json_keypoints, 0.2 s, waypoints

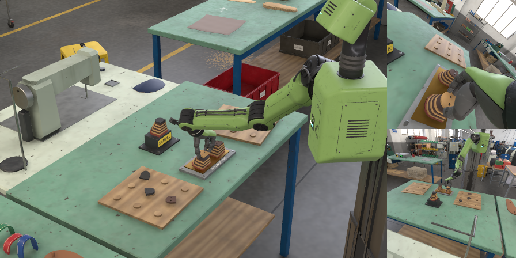R 385 -584 79, 0 -1 -100, -71 -71 0, 34, tips 14 19 124, 23 67 125, 7 70 125, -10 43 56. Base. Camera 540 1342 1283, -5 -87 -49, -100 6 -1
{"arm": {"points": [385.1, -583.1, 199.2, 404.6, -565.0, 79.1, 366.3, -603.5, 79.3], "thumb": [14.3, 19.1, 124.4], "index": [23.3, 67.2, 125.4], "middle": [6.7, 69.5, 124.7], "ring": [-9.9, 43.1, 55.7]}, "base": [0.0, 0.0, 0.000]}

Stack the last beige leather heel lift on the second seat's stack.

{"arm": {"points": [385.4, -582.8, 193.0, 399.6, -570.1, 72.8, 371.4, -598.5, 73.2], "thumb": [17.1, 52.0, 114.5], "index": [21.8, 50.0, 120.1], "middle": [6.0, 55.4, 119.7], "ring": [-9.9, 41.7, 56.5]}, "base": [-0.1, 0.0, -0.001]}
